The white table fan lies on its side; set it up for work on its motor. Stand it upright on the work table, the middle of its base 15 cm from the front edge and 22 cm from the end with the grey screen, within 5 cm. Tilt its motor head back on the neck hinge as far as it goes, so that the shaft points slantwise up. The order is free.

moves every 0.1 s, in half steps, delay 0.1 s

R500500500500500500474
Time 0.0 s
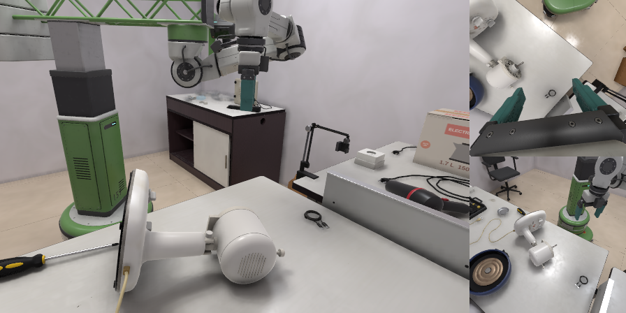C521 R506532430500600500512500599094e544490505

R500498488497500506500
R500496467490500512500
R498492443482498521500
R498488420475496528500
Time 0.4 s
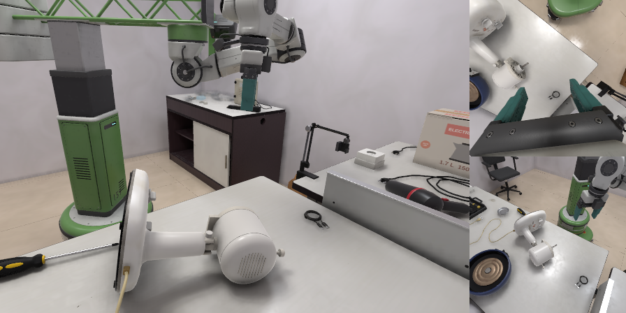C521 R506532425494600495511505599080e544492504

R500484398467498537500
R503478383462498544500
R507474373457496547500
R507468371453496548500
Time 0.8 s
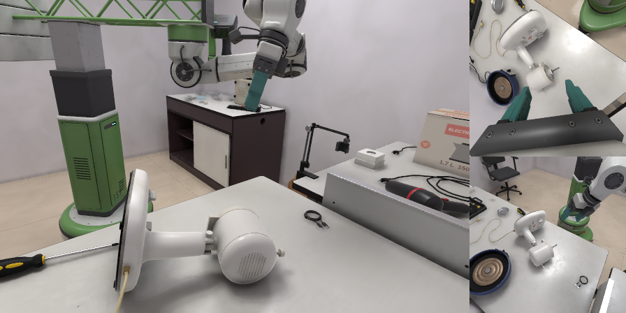C521 R507528403467590472504531595068e546505498

R508464375451496548500
R510462380451498548500
R509462386451496548500
R506462391450496550500
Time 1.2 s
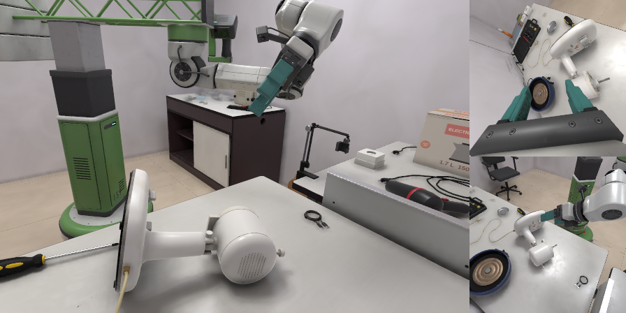C521 R509521377441559445486560579068e544522488

R504462401450494550500
R502462409450492550500
R499464416450492550500
R496466424452490550500
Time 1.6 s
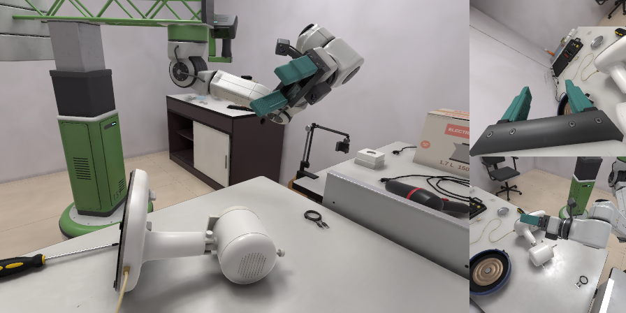C521 R509513356430512429458573554068e537539476

R494468432454486553500
R495470440456484553500
R495476448460482554500
R496478457463478556500
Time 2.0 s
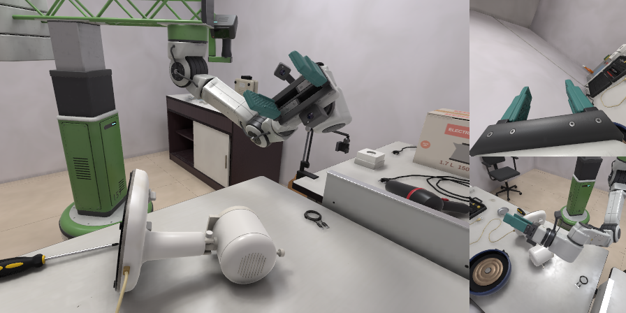C521 R508507342442464427428565525068e523556464

R499484463467476557500
R501488470472472556500
R506494477478468553500
R508500481486468552500
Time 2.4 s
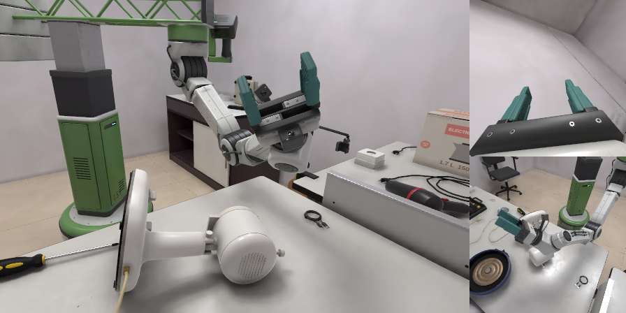C521 R509504335477431431406533498068e503569455

R509502485493468550500
R508504489498468546500
R505506493504466543500
R503510492513468543500
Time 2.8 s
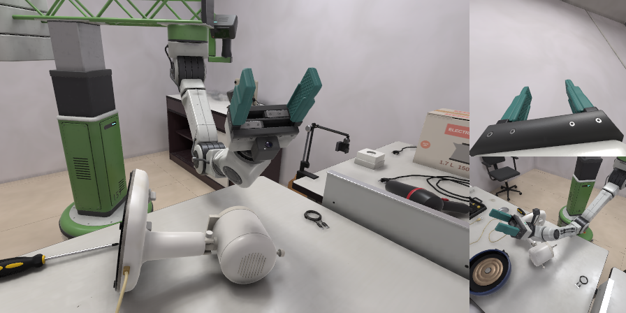C521 R510505331518428433403499475068e481577449

R501516492521470542500
R499522492527470543500
R497532495531472544500e384474477
R494544501536476547500e404470482
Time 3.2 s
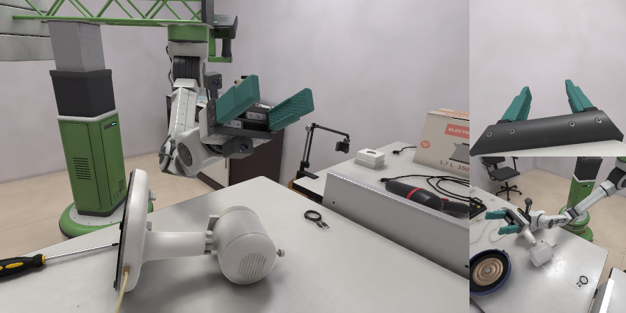C521 R510510329551451430415478453068e457576444

R496554509537476552500e413466486
R486568512539480552500e419460485
R484578521539480554500e427456487
R479586529539482554500e435454488
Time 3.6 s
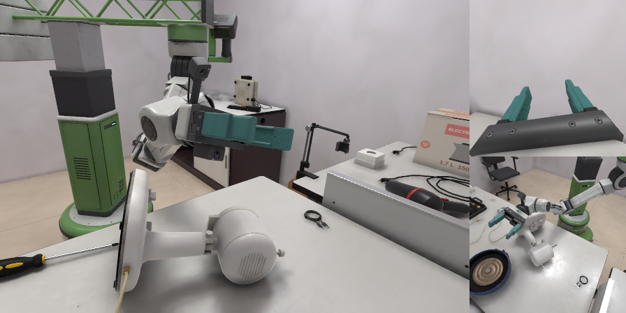C521 R508524331573493432434467433068e439570441

R471592535539482556500e441454489
R466596543539482556500e449454489
R460596550537480555500e455452490
R455594557534478557500
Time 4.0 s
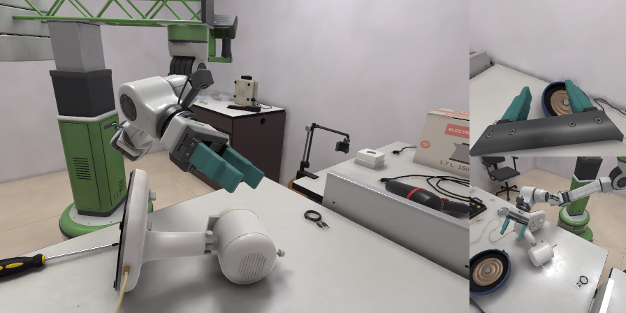C521 R502544339574540446457466416068e426561439

R450590560534476557500
R448584564533472555500
R448576564531470554500e484450485
R450568562529466552500e489444482
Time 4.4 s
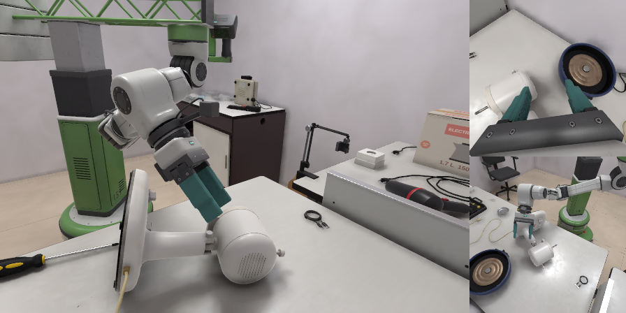C521 R492563352557577473487476404068e420552437

R456560553526464549500e502446480
R464550544522466545500e511454482
R474540532516470535500
R480530519511476526500
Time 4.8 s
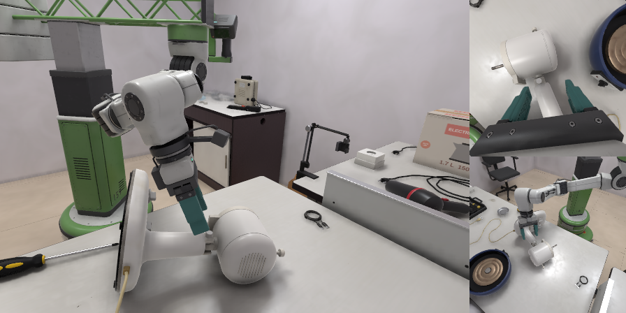C521 R483575363530595499516494402068e419542433

R490516510507484516500
R497506504
hold
hold
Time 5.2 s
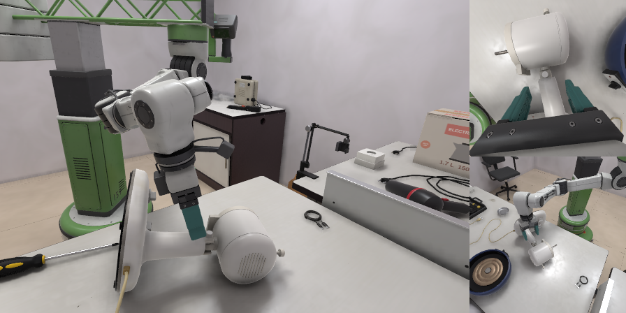C521 R481578364521598506526500403068e422539431

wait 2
R506516503
R509536508
R515556509
R515568507500500502494e507532507
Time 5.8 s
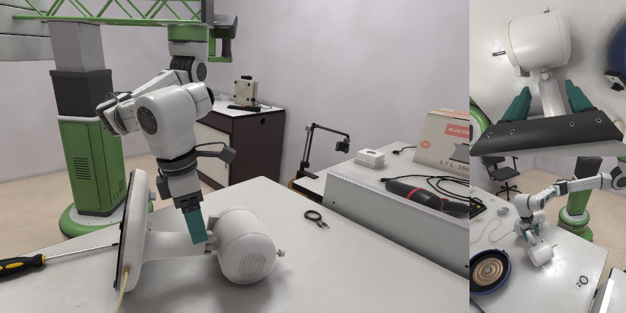C521 R482582365521598506526500403068e422542432

R515568505e509530508
R511558504e509526506
R511548504
R509540504
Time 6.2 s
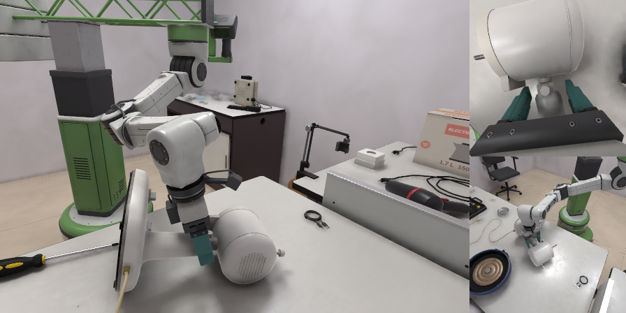C521 R485596366520598506526500403068e424548433

R513524504500500500495
R515512505
R510504502
hold
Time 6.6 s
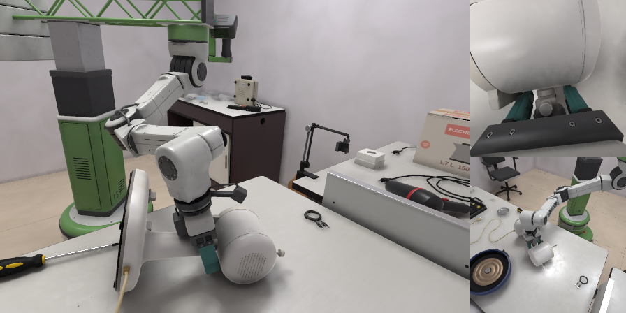C521 R488602367520598506526500403058e426551434

hold
R500498500500500500460
R500498500500500500460
R500500500500500500460
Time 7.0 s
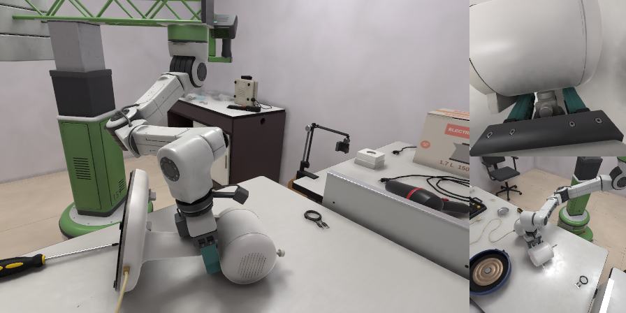C521 R488602367520598506526500403050e427552434

R500500500500500500490
R500500500500500500490
R500500500500500500490
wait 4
R500488500
R500474500
R500456500
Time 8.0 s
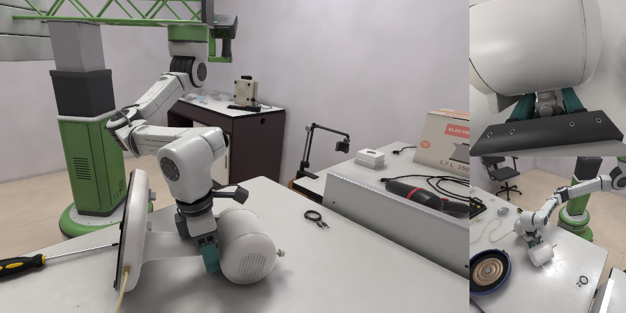C521 R488602367520598506526500403049e427552434

R498442498e491466492
R496434499
R496444499
R498466500
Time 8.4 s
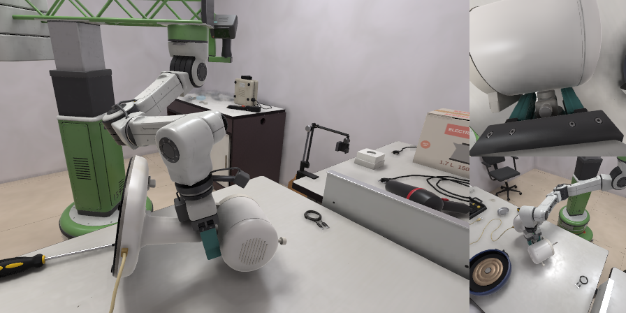C521 R488592367521598505526499403049e425548433

hold
hold
hold
R503480507503500494500
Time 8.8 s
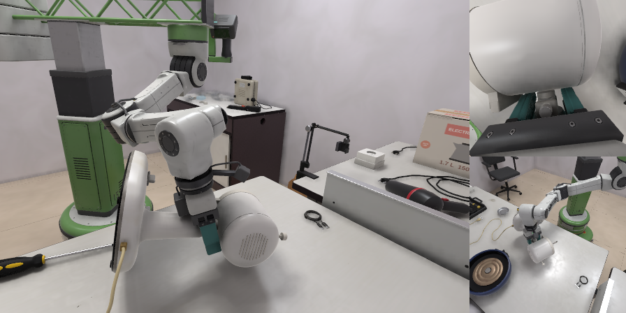C521 R488591367521598505526500403049e425546432

R508470514506500489500
R513458521508500481500
R517450528511500475500
R523442533511500472500
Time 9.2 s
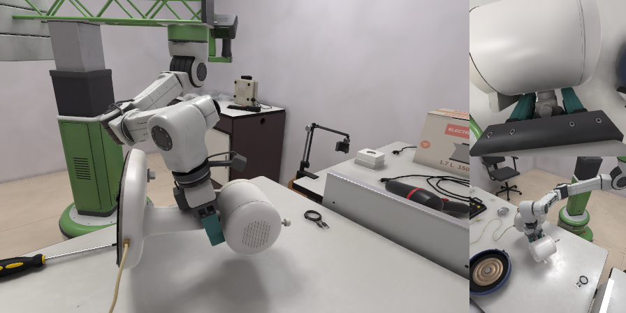C521 R490586370532595508526500403049e423547434

R526440535512500468500e481514515
R528440538510498465500e481518517
R525440539510498465500e483520517
R525444539512498468500e485520518
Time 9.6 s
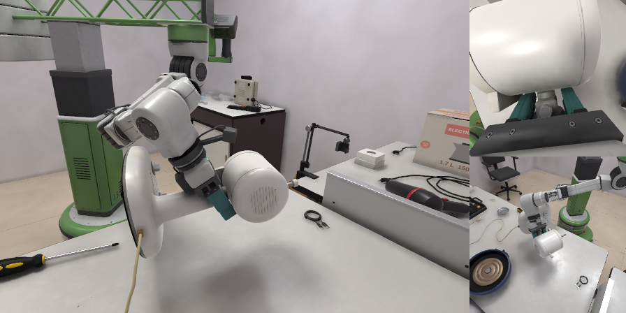C521 R496575378554583514526500403049e419552437

R526446537514498468500e491524519
R526448537512498466500e492528519
R526450537512498466500e496532522
R524454537512500466500e498536524
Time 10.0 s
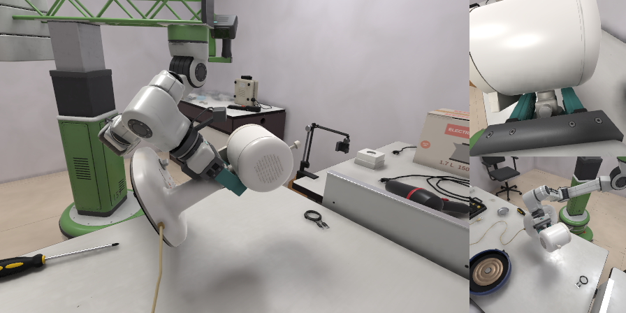C521 R502565386574564521527500404049e417558441

R522458536512500466500e500538524
R522462536512498466500e503540527
R524464537512498468500e508540526
R524468537512498468500e511544530
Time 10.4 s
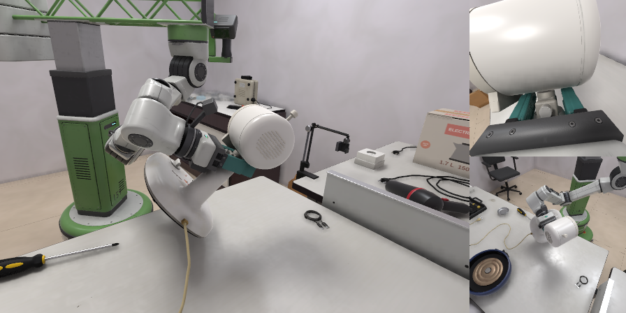C521 R508558393588540525527500404049e418568447

R522472536512498468500e514548533
R520476536512498468500e518550536
R520480536512500468500e521550540
R520486536512500468500e525550543
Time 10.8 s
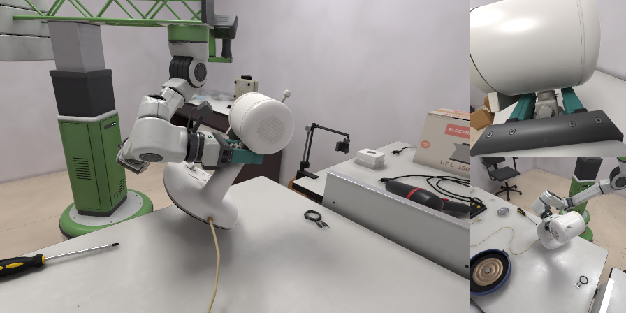C521 R513553401595514528528500404049e421579454

R520490536512498466500e528550546
R520498536512498466500e534550549
R520506536512498468500e537550552
R520514534512500470500e539548554
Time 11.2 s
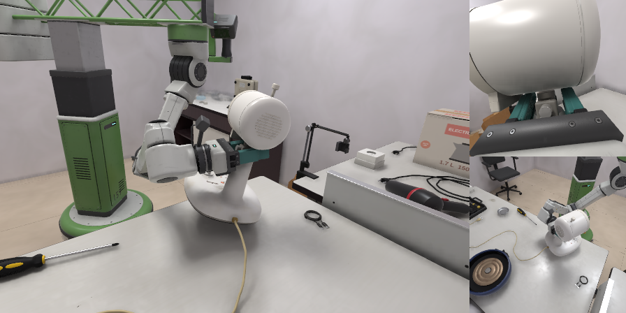C521 R517553409595486528528500404049e428590465

R518518534511498472500e539542554
R515522529511498475500e536532547
R512524523508498481500e528524538
R508524514506500489500e516514523
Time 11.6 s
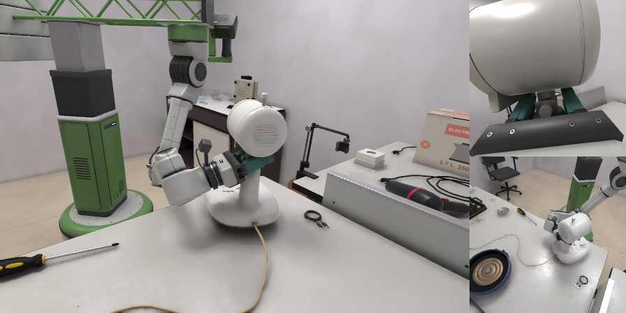C521 R520558415589464527528500404049e437600476

R505520505
R502516500
R502512500
R502504500502498502500
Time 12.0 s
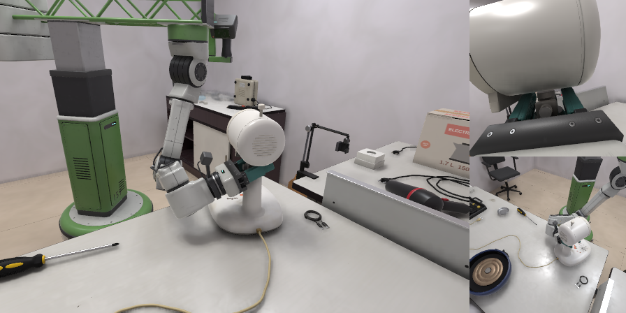C521 R521563416588460526528500404049e440602480

hold
hold
R500506500500500500513
hold
hold
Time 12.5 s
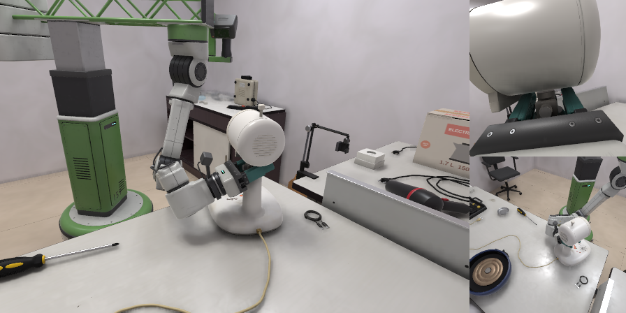C521 R521563416588460527529499404049e440602480

hold
hold
hold
R500502500500500502506
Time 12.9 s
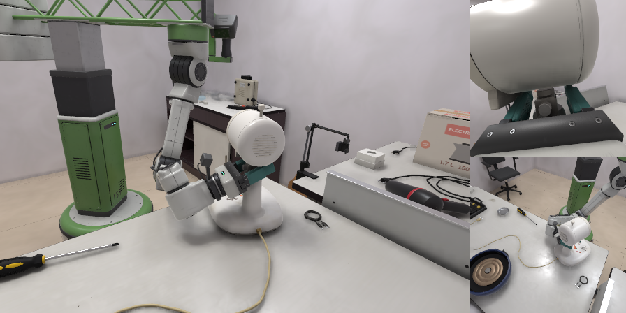C521 R521564416588460527529499404062e440602480

R496510497501502504500
R489518496499506506500
R477520494496504511500
R465518492495502517500
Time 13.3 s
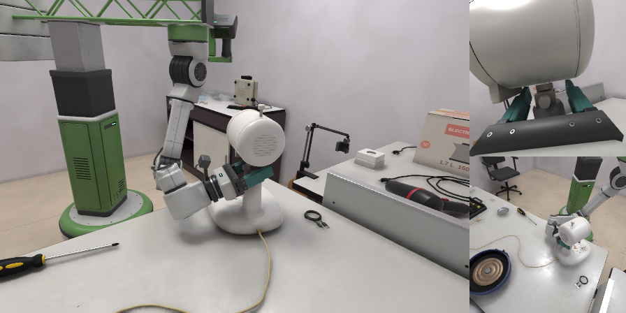C521 R519567415590463525526500404068e440602481

R450522487494500521500
R438526483493500525460
R427524479493500529460
R421514477493500527460e449476479
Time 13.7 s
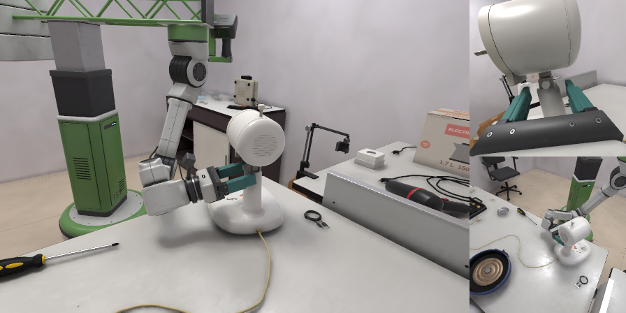C521 R508572412595480525526500403068e435601480

R427478475494500521460
R440440473495500515460
R456416474496500511460
R470408474496500511462
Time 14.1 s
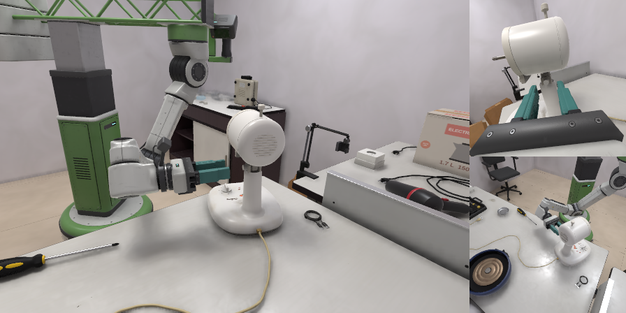C521 R493565407597495526526500403033e424595474

R494406475496500513500e458438440
R515406474497500516500
R533408477497500518500
R544412482495500517500
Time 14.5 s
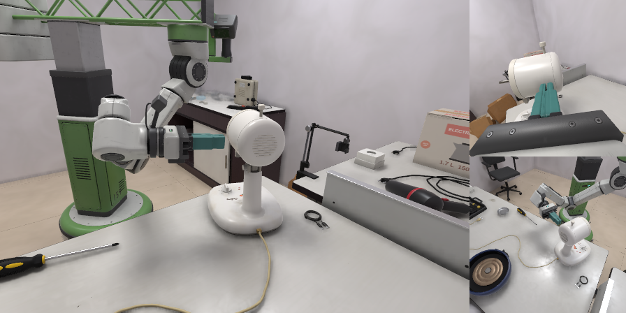C521 R493545401596506526526500403000e416582462

R561420491496500513500
R571430501496500511500
R574444507496500509500
R565458510499502508500e514464466
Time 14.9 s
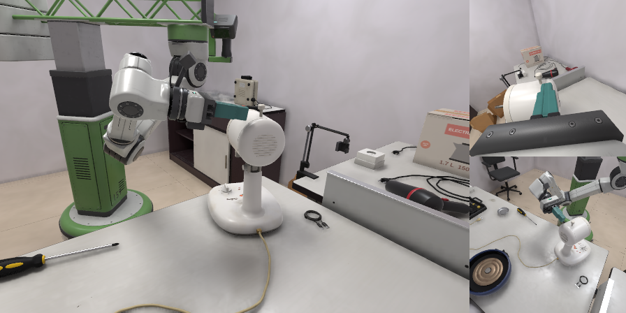C521 R506529400595518526527500404000e416568448

R547486509e509482483
R526508505
R510514500500500500500
hold
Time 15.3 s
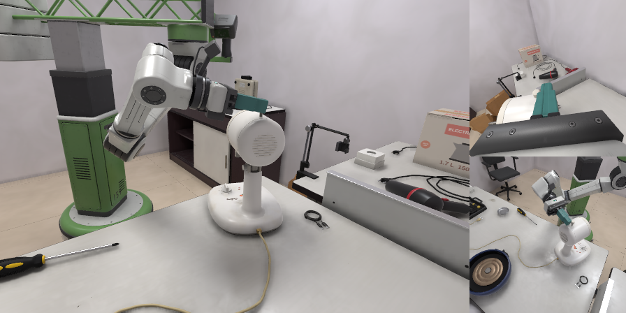C521 R515527401595521525526500403000e419564444

hold
hold
R500510500
R502520500500498500500
R502522498
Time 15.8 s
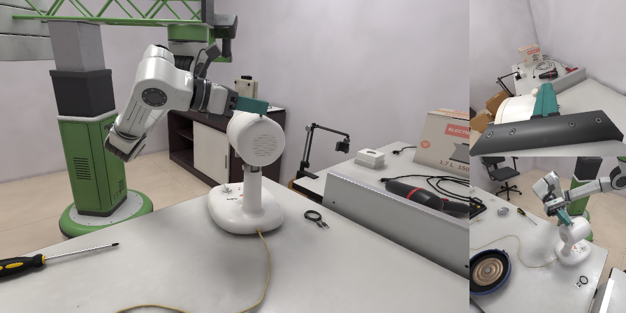C521 R515528401594521525526500403000e419565444

R503520494504498501500
R504516487509500504500
R508520479515500507500
R509522475519500508500
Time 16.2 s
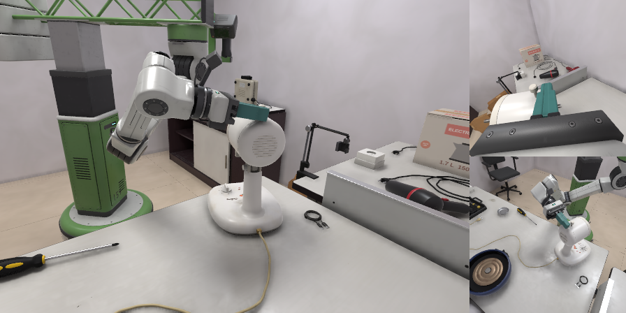C521 R516531400594519527527503404000e420566444

R509524473521500510500
R509524475521500510500
R508524477521500510500
R508524481519500509500
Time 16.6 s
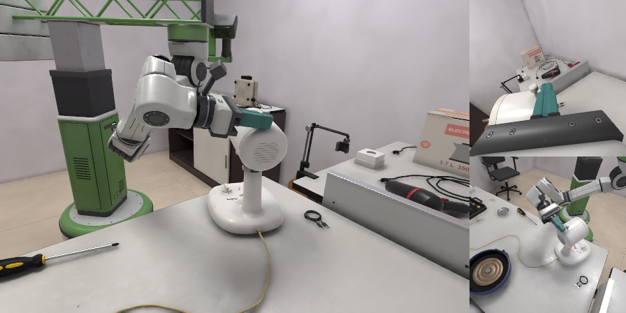C521 R517534394594519530526519405000e423563441

R505522483517498509500
R504522487513498508500
R504520489513500506500
R504520491513500506500
